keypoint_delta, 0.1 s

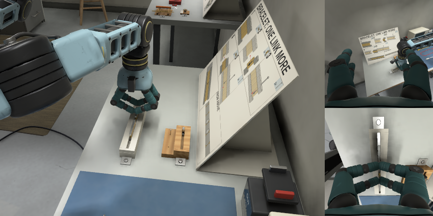R -54 485 628, 0 100 -4, 99 0 -13, 0, tips 19 -5 109, 19 6 109, -19 6 109, -19 -6 109. L -171 135 838, 89 30 -36, -41 15 -90, 112, tips 19 66 131, 19 -66 131, -19 -66 131, -19 66 131. Base. Camera 527, 2 60 80, 100 -3 0

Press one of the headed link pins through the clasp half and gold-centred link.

R497498500498499505496499497t500502499i500498499m500498499r500502499 L500500500500500500500500500 B500500500
